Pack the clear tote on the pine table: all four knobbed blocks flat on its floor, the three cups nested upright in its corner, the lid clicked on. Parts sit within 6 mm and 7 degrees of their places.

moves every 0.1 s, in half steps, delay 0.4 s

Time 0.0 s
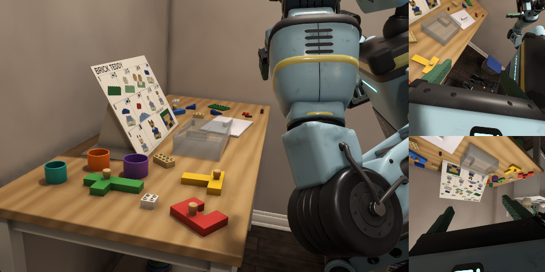C518 R578517542418551475542526413110e655555579 L549518426520556581594467500110e544549335

hold
B503498501
B510492502
B519484504
B527476506
B533471507
B536470508
B536470508
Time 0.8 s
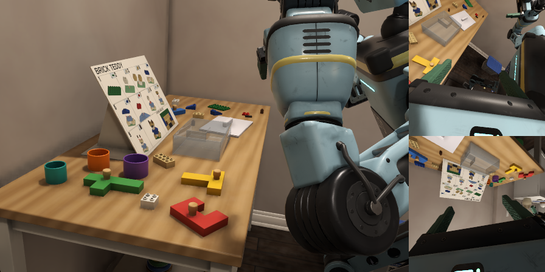C518 R576517544418551475542526413110e654555581 L547518427519555581594467501110e543549337

B532473507
B526478506
B518485504
B509493502
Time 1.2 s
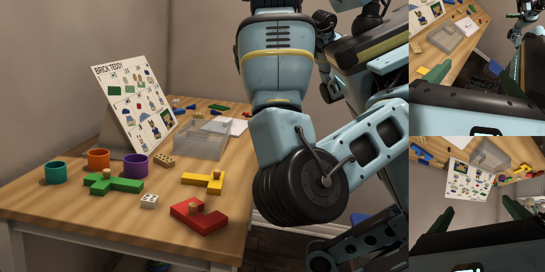C518 R564517557418551473544526414110e641555596 L538518440518556581594467503110e535549349

hold
hold
hold
hold
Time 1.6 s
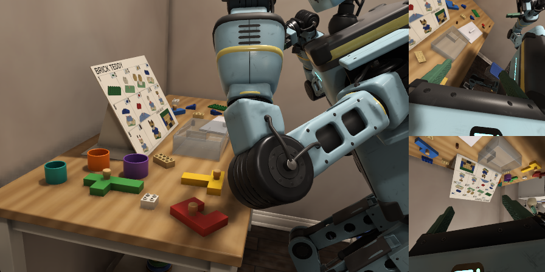C518 R552517569419551472546526415110e629555608 L528518451516556581594466504110e528549360

hold
hold
hold
L498488513494514491460
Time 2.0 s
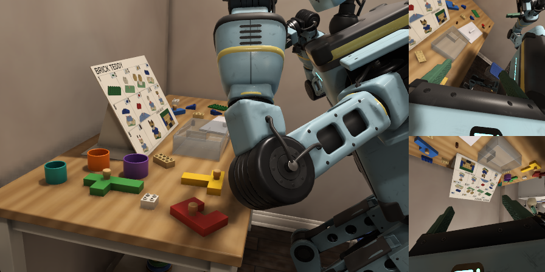C518 R552517568419551472546526415110e628555609 L528518451516556582594467504110e528549360

L493478528484526481460
L486482542464524470460
L480498543444514466460
L475524527433490472463e462418554
L469546506431468481500e486424513
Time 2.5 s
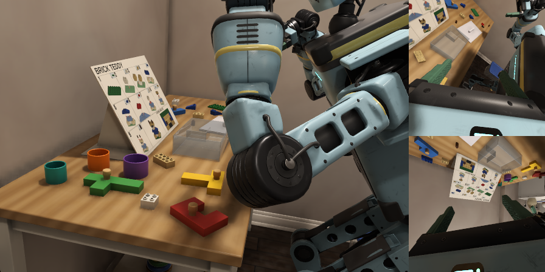C518 R552517568419551472546526415110e628555609 L528518451517556581594466503110e525548363

L464560483435452492500e505424475
L459568469439444500500e515430460
L459570457444440505500e517446464
L461570448449438508500e521458461
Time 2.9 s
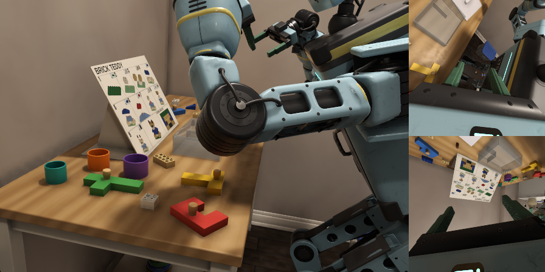C518 R552517568419551472546526415110e628555609 L524517460542574553583445511050e513533379

L463572438452434514500e521472463
L466570431454432517500e521478463
L469568427460432522500e525480462
L473564424464430525500e526490458
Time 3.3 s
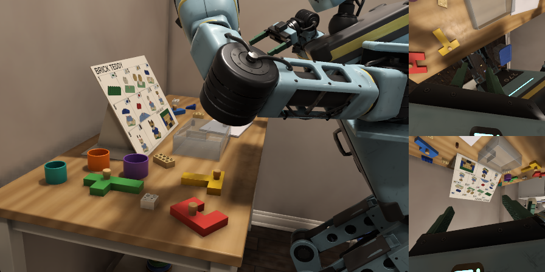C518 R552517568419551472546526415110e628555609 L515531454528592527565461565042e515519373

L478562421469430530500
L484560418474430534500
L492556418479430539500
L499552421484432542500
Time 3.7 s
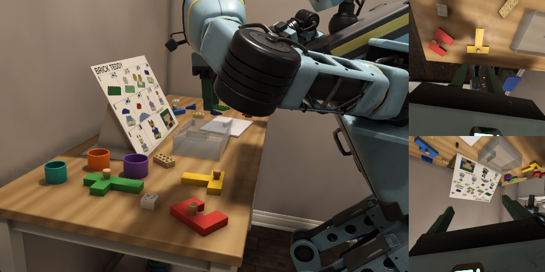C518 R552517568419551472546526415110e628555609 L508547439508600503524495597042e520514365

L505544432492440540500
L509534443497450537500
L509522462501464528500
L506512478502478518500
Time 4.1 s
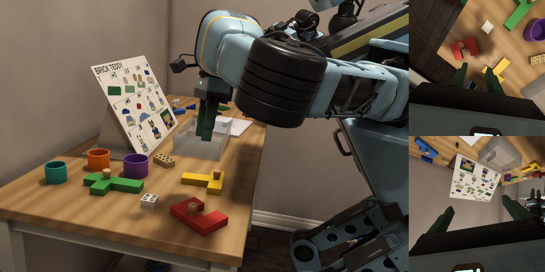C518 R552517568419551472546526415110e628555609 L504558424490598484477513596042e526516356

L502504491
L502502498
L500500500500500500500
L500500500
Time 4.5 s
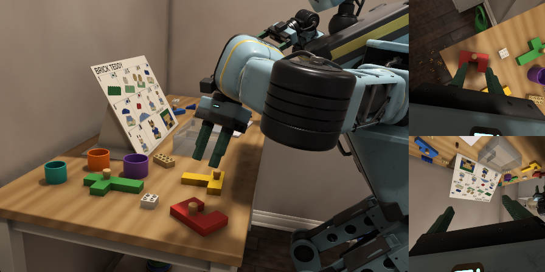C518 R552517568419551472546526415110e628555609 L506568409470591471434502575042e533520348

L500504498
L495522495e505500495
L490542490
L487554486
L487560484
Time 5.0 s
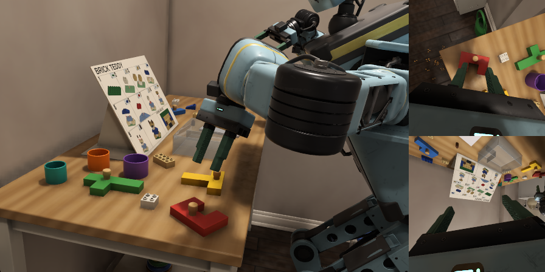C518 R552517568419551472546526415110e628555609 L506568408468590470431500573042e534521348

L486560482
L486558482
L487550486
L490538490
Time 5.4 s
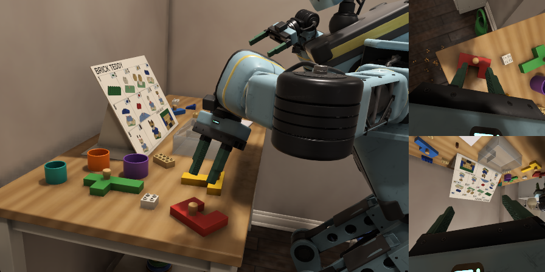C518 R552517568419551472546526415110e628555608 L504576406468590470431500572042e535523346

L495520495
L498506498
hold
L500500500500500498460
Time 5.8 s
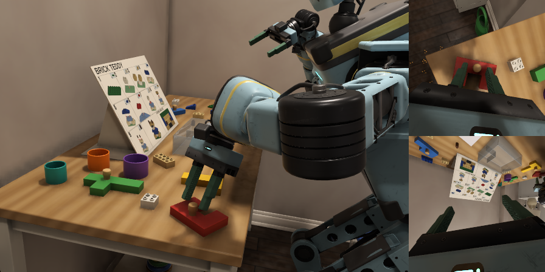C518 R552517568419551472546526415110e628555608 L501589402468590470431500572042e537528345

L500500500500500498460
L500500500500500500462
hold
hold
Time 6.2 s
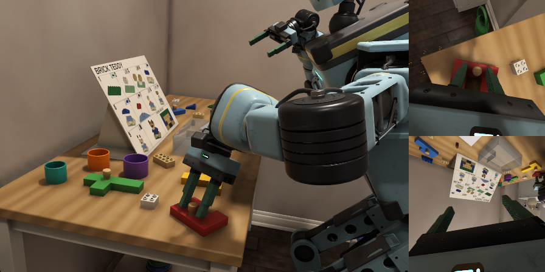C518 R552517568419551472546526415110e628555608 L500591402468590470431500573042e538529344

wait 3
L500474500
L499446504
L498422521500506500500e487468509
L496410544500512500500e472462522
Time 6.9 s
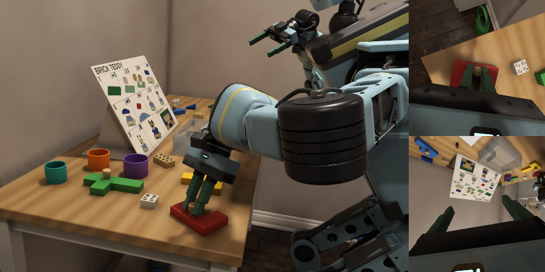C518 R552517568419551472546526415110e628555608 L500591401469590470431501573018e538529344

L493428577500518500500e445470554
L490460606500524500500e427480575
L491484620498528500500e422488593
L490494624500532500500e431494597
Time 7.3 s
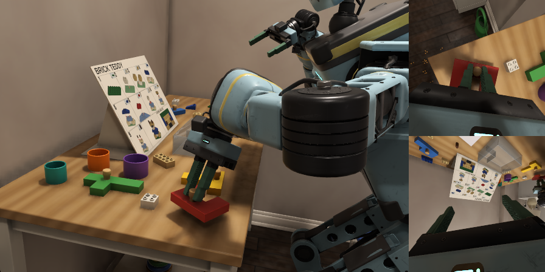C518 R552517568419551472546526415110e628555609 L500581403468590471433500574018e537525345

L490500626502534500500e442496599
L492500624502534500500e452496597
L492498624500536500500e460494598
L490500626500536500500
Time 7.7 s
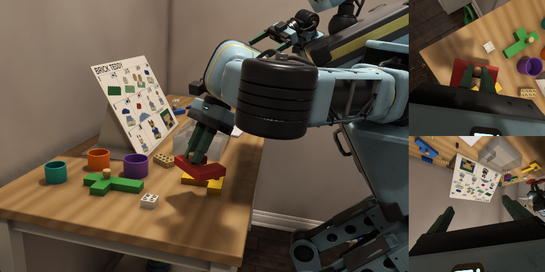C518 R552517568419551472546526415110e628555609 L498570424463590476446501584018e523520360

L490500624500536502500
L492500624502536502500
L492498624502534500500e489494592
L492498624502532500500
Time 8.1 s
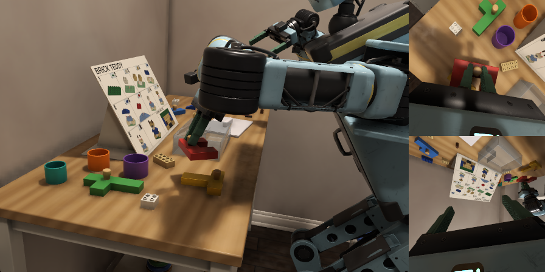C518 R552517568419551472546526415110e628555609 L496570451459590486470501595018e511519382

L492498624500532502500
L491500622500530502500
L491500610502524502500
L492504593502518500500
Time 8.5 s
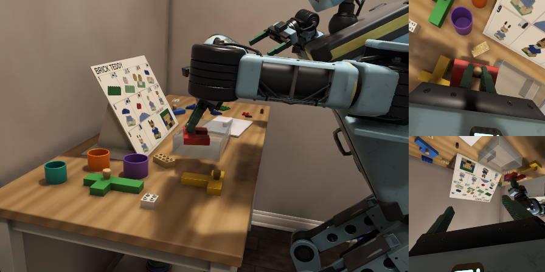C518 R552517568419551472546526415110e628555609 L495570479457590497496501600018e507519404

L493508569
L496508544500504502500
L496506519
hold
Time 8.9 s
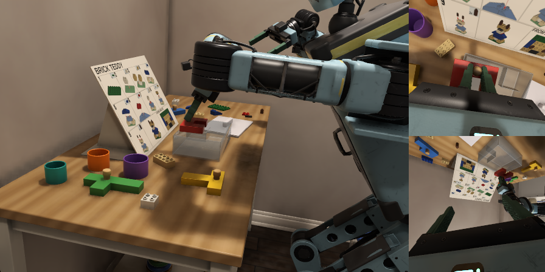C518 R552517568419551472546526415110e628555609 L493570505457590506517501599018e508519425

hold
hold
L504516497
L507534496
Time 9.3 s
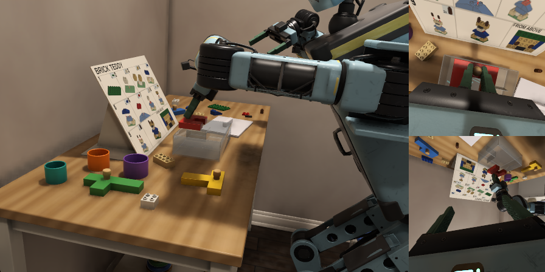C518 R552517568419551472546526415110e628555609 L492572516457590508522501598018e511521434

L506546497502502500500
L500548500
L498548500
L498548502
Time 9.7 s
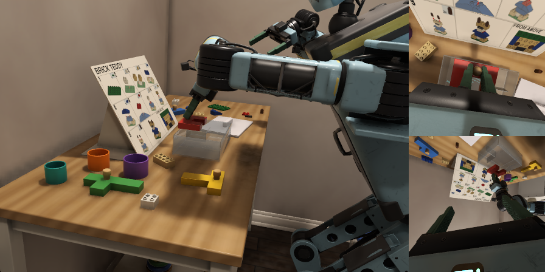C518 R552517568419551472546526415110e628555609 L492573516457590508522501598018e511522434

L497540505e503518506
L497532505e503512506
L498516502e501504504
hold
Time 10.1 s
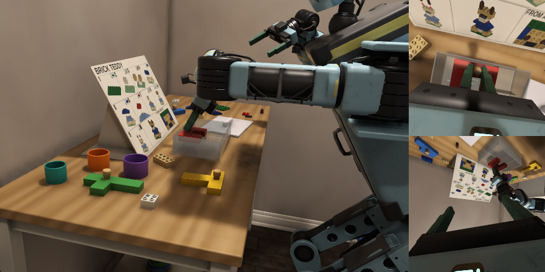C518 R552517568419551472546526415110e628555609 L493583515457590510523500597018e511527433

hold
hold
L500502500500500498510
hold
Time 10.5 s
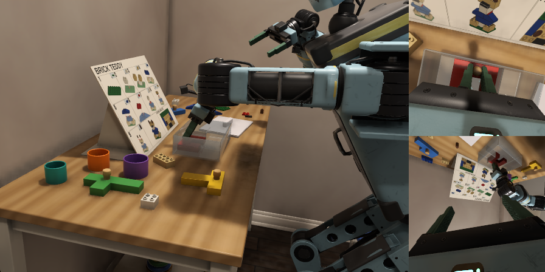C518 R552517568419551472546526415110e628555609 L492590516457590510522500597019e511530434

hold
hold
hold
hold
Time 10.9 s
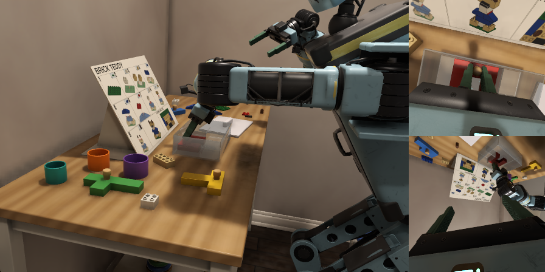C518 R552517568419551472546526415110e628555609 L492590516458590509523500597019e511530434

L498474500
L500444498
L506422480500500498500
L512418457499500494513
L523446422498498488500
L534482393497496482500
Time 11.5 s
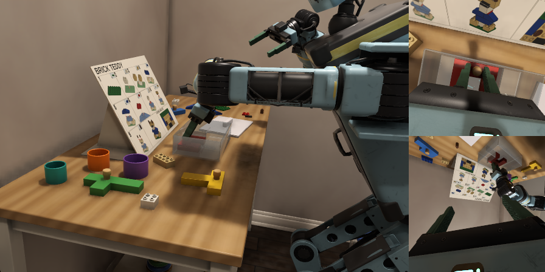C518 R552517568419551472546526415110e628555609 L492588516458590509523500597028e511529434

L538504380495496476500
L539512378495496474500e495506393
L541516378493494473500e503506389
L541514378493494473500
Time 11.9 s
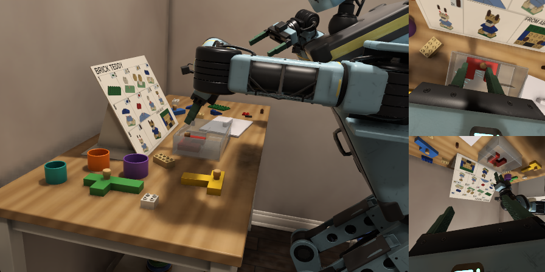C518 R552517568419551472546526415110e628555609 L495573507462592509522500597041e508522425

L541514378495496474500
L542516380495496474500
L538518391496496478500
L531522408497498482500
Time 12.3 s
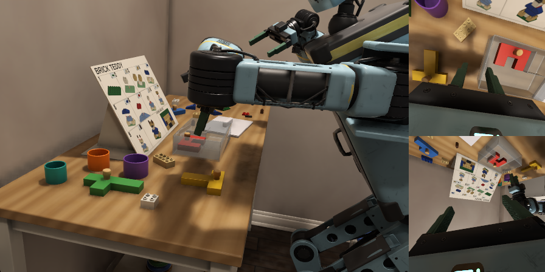C518 R552517568419551472546526415110e628555609 L504575481478597505519500598041e507523401

L522526435
L513526461497498494500
L507514482
hold
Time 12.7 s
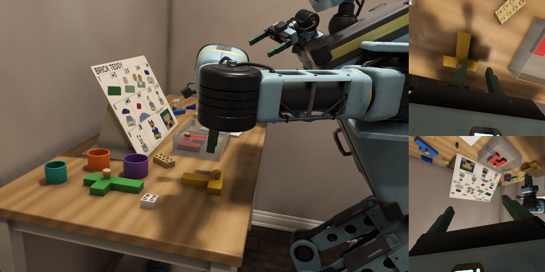C518 R552517568419551472546526415110e628555609 L511577458493600502516499599041e513526377

L500502500
hold
L500504500
L500522502e500504498
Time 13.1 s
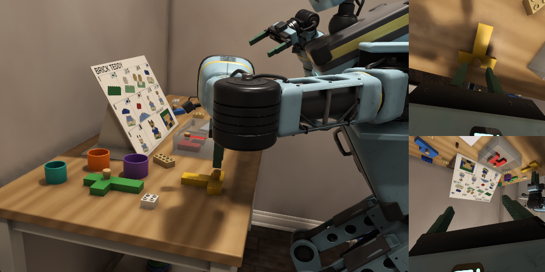C518 R552517568419551472546526415110e628555609 L516582446500600500515500599041e518529368

L498542502e500512500
L498546502
L500538500
L500522500
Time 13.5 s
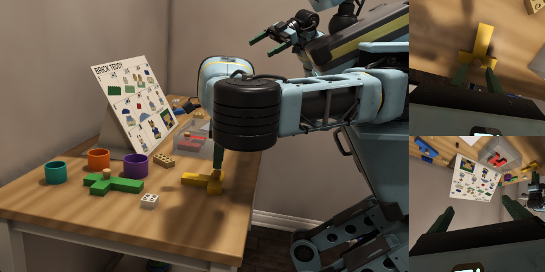C518 R552517568419551472546526415110e628555609 L516583446500600500515500599041e518529368

hold
hold
L500500500502500500460
L500500500502500500460
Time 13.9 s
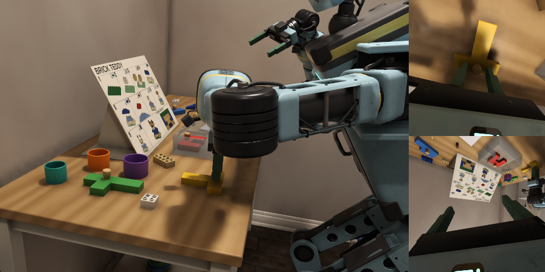C518 R552517568419551472546526415110e628555609 L515592446500600500515500599041e518533369

L500500500500500500461
L500500500
hold
hold
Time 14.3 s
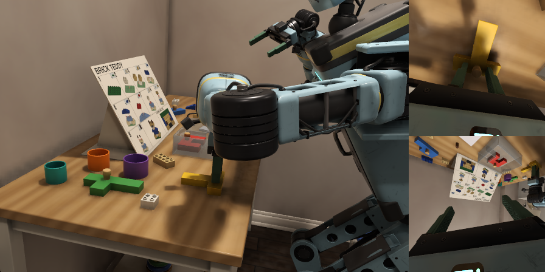C518 R552517568419551472546526415110e628555609 L515592446500600500515500599039e518533369

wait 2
L500472500
L501442504
L501416524500502500500
L502408553
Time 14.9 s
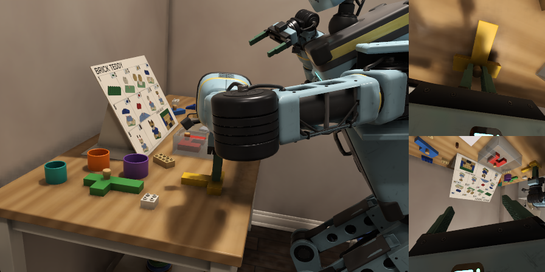C518 R552517568419551472546526415110e628555609 L515592446500600501515499599018e518533369

L505432587500504500500e461460591
L506464615500506500500e459472614
L507486627500506500500
L507494629
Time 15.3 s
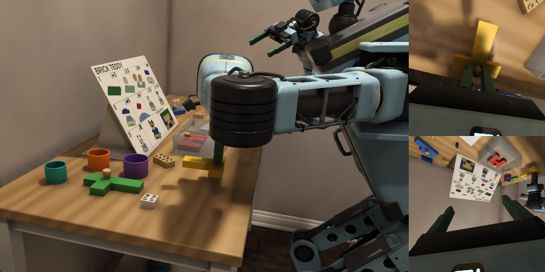C518 R552517568419551472546526415110e628555609 L516579450500600501516499599018e516528370

L509500629502504502500
L509500627502506502500
L507502619
L506504603502502500500
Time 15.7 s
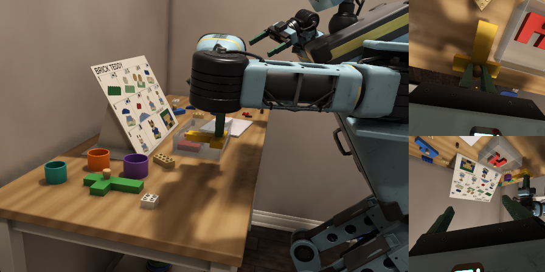C518 R552517568419551472546526415110e628555609 L517571471501600500519500598018e508522394

L502508575502502500500
L501510549
L498508523
L499504506
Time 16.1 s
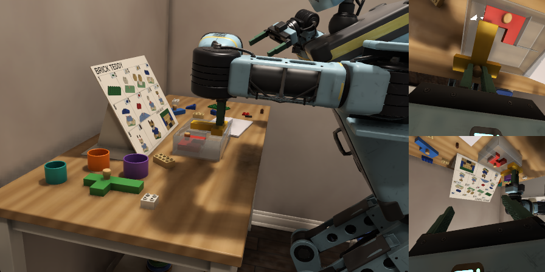C518 R552517568419551472546526415110e628555609 L519571501501600500522500597018e508522422

hold
hold
L498516498
L498534498
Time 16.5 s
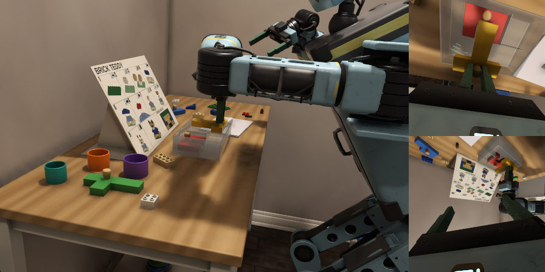C518 R552517568419551472546526415110e628555609 L519573510501600501523499597018e510523433

L500542498500500502500
L500542500
L502538500
L504528499
L504516497
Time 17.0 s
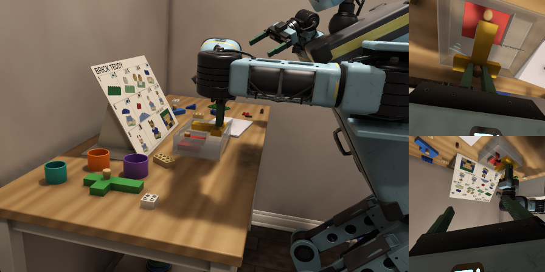C518 R552517568419551472546526415110e628555609 L519575510501600501523499597018e510525433

hold
hold
hold
L500500502
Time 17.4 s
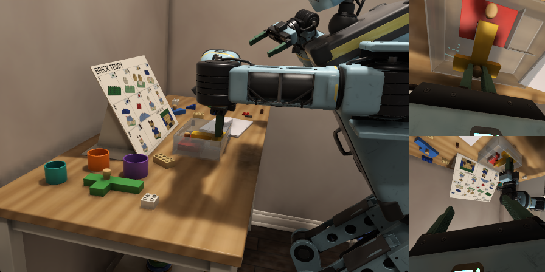C518 R552517568419551472546526415110e628555609 L519585510500600501523499597018e510529432

L500506502
L500510500
L500510500
L500510500
L502512500
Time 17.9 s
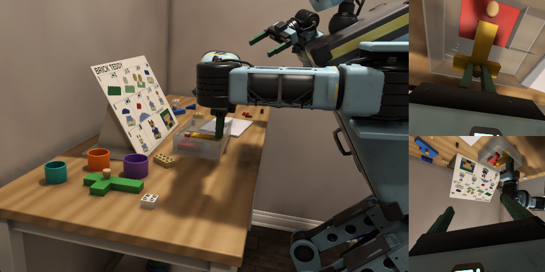C518 R552517568419551472546526415110e628555609 L520586510500600501523499597018e510530432

L502512500
L502510500e500500502
L500510500e500498502
L500510500
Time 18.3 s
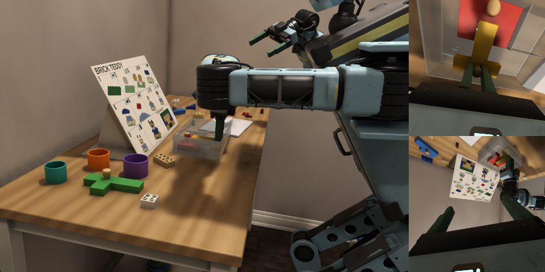C518 R552517568419551472546526415110e628555609 L519588510500600501523499597018e511531432

L502508500
hold
hold
hold
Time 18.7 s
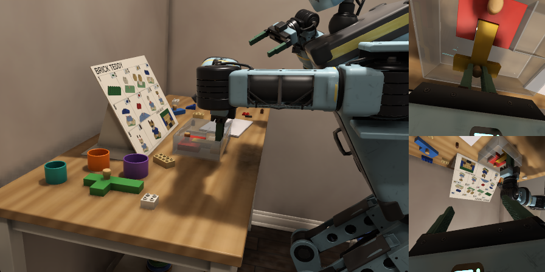C518 R552517568419551472546526415110e628555609 L520591510500600501523499597018e511532432

hold
hold
hold
hold
L500500500500500500510
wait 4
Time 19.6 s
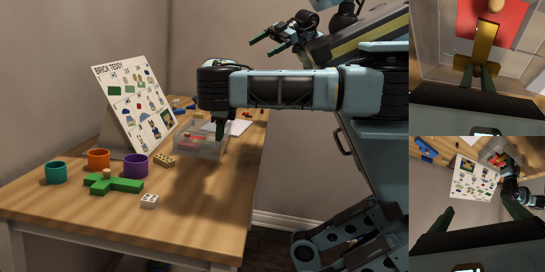C518 R552517568419551472546526415110e628555609 L520591510500600501523499597018e511532432

hold
L500474500
L497444496
L485422485500494500500
L465418468498484500513
L440444443498470498500
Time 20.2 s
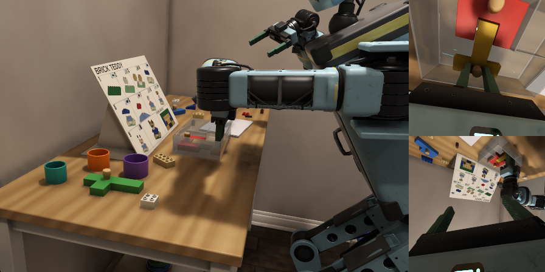C518 R552517568419551472546526415110e628555609 L520591510500600501523499597028e511532432

L421478422500458498500
L411500411500448500500
L409506410500440500500
L409508412500436500500
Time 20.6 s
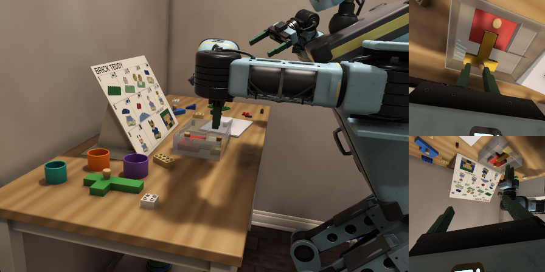C518 R552517568419551472546526415110e628555609 L515575505499600501515500599035e509524429

L411508411498434500500
L411510411498434500500
L411510409500432500500
L411508409500434500500
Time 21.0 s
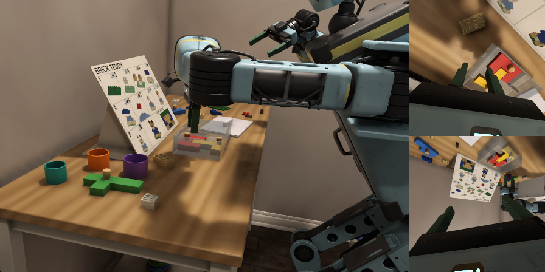C518 R552517568419551472546526415110e628555608 L495574485500600501473499596041e507524411

L411508411498436500500e508496460
L410508414498440500500e507494472
L412508413500444502500
L419512418500454502500
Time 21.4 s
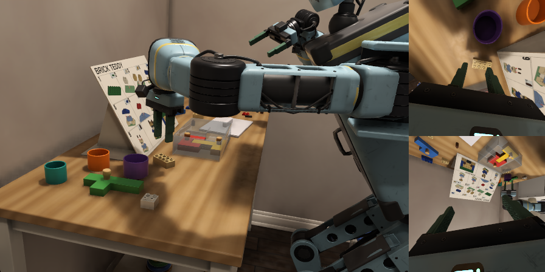C518 R552517568419551472546526415110e628555609 L478576468500600500434500575041e508525397

L432516432498466500500
L452520452498480500500
L472520473500490502500
L487512488
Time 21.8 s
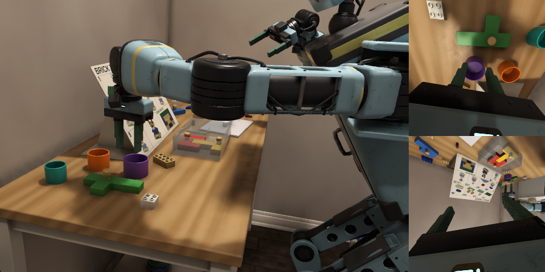C518 R552517568419551472546526415110e628555609 L456578447500600500406500533041e509525390

L495504497
hold
hold
hold
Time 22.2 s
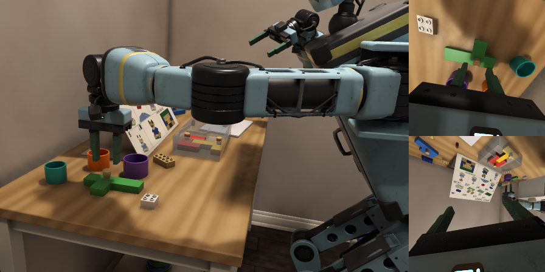C518 R552517568419551472546526415110e628555609 L447582437500600500402500520041e509526391

hold
L502522502
L505542503500500498500
L504548501
L502538500
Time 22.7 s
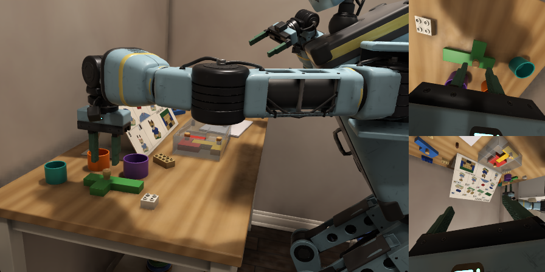C518 R552517568419551472546526415110e628555609 L447582437500600500402500520041e509527391

L502524500
hold
hold
L500500500500500500460
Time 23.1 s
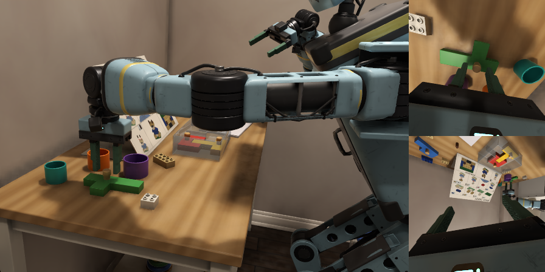C518 R552517568419551472546526415110e628555609 L448589438500600500402500520041e509530391

L500500498500500500460
L500500498500500500467
hold
hold
